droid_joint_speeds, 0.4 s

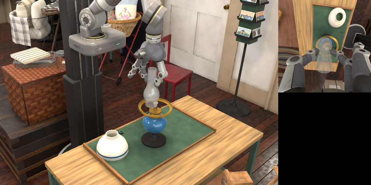R joints -21 44 -51 81 11 84 120, 672 -121 372, 0 0 -100, -100 -5 0, 32, tips 0 -29 176, 30 102 174, 0 26 178, -30 95 176. Torso joints 941. Camera 1496 -932 950, -65 59 -48, 66 75 2

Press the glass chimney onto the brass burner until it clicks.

[-0.31, -0.13, -0.05, 0.30, 0.04, -0.18, 0.19, 0.88, 0.000, 0.000, 0.000, 0.000, 0.000, 0.000, 0.000, 0.000, 0.000, 0.000, 0.000, 0.000, 0.000]
